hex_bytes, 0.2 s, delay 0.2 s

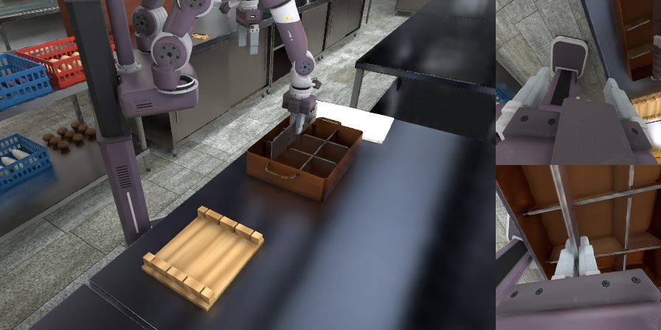R 164 559 1011, -1 100 2, 83 1 -55, 10. L 0 349 1217, 0 100 0, 38 0 -93, 94. Base. Camera 685, 0 57 82, 100 -1 0

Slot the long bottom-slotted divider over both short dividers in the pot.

8117FB8677FC7F1800FFF800800800800800800000800800800
